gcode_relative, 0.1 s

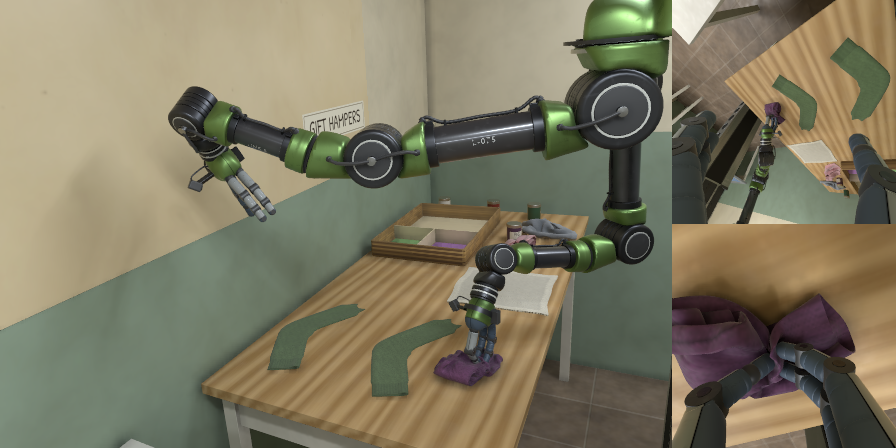R 329 59 802, 0 1 -100, -24 -97 -1, 0, tips 0 -17 143, 12 0 145, -12 0 146. L 717 334 1216, -42 -22 -88, 76 -61 -21, 126, tips 0 75 145, 12 -74 146, -12 -74 146. Base. Camera 39 1170 1500, 49 -82 -29, -87 -48 -8

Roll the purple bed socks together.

T1 G91 G1 X0.0 Y0.0 Z0.0 A0.0 B0.0 C0.0 S0.0
